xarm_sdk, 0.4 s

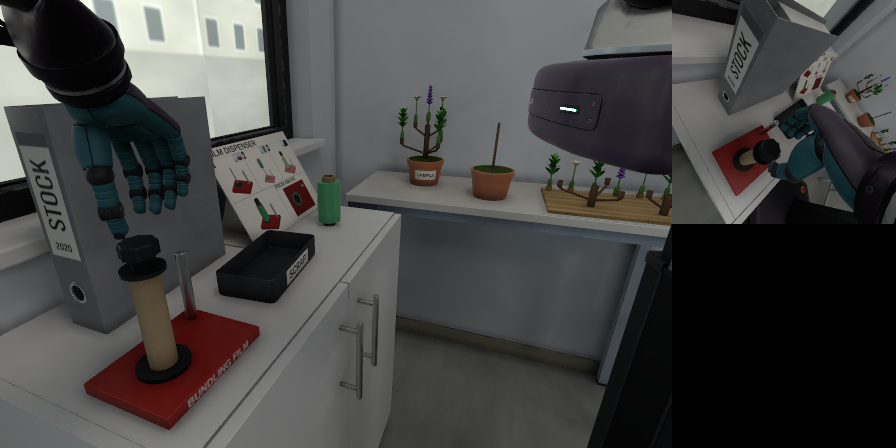R 575 148 217, 0 0 -100, 31 -95 0, 54, tips 15 13 124, 21 81 125, 4 81 125, -12 82 122, -28 84 109. Base. Camera 293 467 344, 19 -91 -36, -98 -19 -1
arm.set_servo_cartesian([574.5, 147.5, 217.4, 179.9, -0.2, 17.8])
arm.set_gripper_position(476)
arm.move_thumb(14.9, 12.5, 124.5)
arm.move_index(21.0, 81.3, 125.3)
arm.move_middle(4.1, 81.2, 125.5)
arm.move_ring(-12.4, 82.1, 121.8)
arm.move_little(-28.0, 84.3, 108.9)
base.move(0.0, 0.0, 0.0)

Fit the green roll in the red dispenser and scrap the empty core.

arm.set_servo_cartesian([572.5, 148.2, 198.0, 179.9, -0.3, -20.9])
arm.set_gripper_position(480)
arm.move_thumb(15.1, 12.6, 124.5)
arm.move_index(21.0, 81.4, 124.6)
arm.move_middle(4.1, 81.4, 125.5)
arm.move_ring(-12.4, 81.9, 121.8)
arm.move_little(-27.9, 84.3, 108.9)
base.move(0.0, -0.1, 0.0)
